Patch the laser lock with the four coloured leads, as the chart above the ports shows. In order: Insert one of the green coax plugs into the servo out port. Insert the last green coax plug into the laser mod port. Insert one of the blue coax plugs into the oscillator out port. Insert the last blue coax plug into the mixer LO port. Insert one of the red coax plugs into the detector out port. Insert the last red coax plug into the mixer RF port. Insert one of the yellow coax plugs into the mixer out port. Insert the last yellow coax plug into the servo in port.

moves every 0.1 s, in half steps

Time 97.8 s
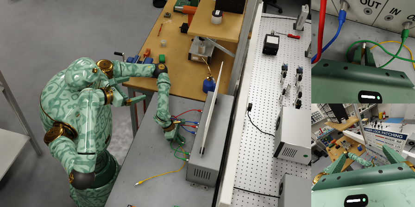C548 R475722479575528560560509420110e427756394 L529859506552584485472500404012e496795585

L474500505
L484500503
L492500501
hold
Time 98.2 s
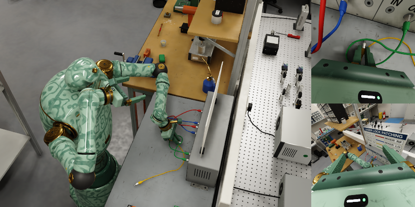C548 R475722479575528560560509420110e427756394 L525859507552584485473500404012e496795586

hold
L508498499
L520498496
L534498494
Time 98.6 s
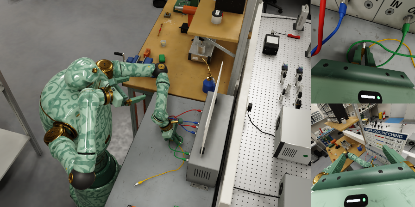C548 R475722479575528560560509420110e427756394 L527859506552584485472500404012e496795585

L547496492
L546486495
L539474498499500498500
L521460504
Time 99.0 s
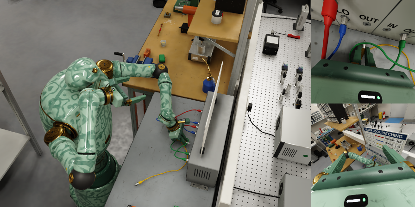C548 R475722479575528560560509420110e427756394 L536856505552584485473500404012e497794584

L507454506499500498500
L502462505
L502478504
L501490502
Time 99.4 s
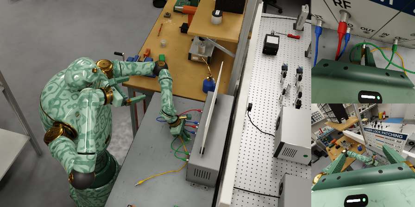C548 R475722479575528560560509420110e427756394 L537849506553584485473500404012e497790585

hold
L498498501
hold
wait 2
L507500497
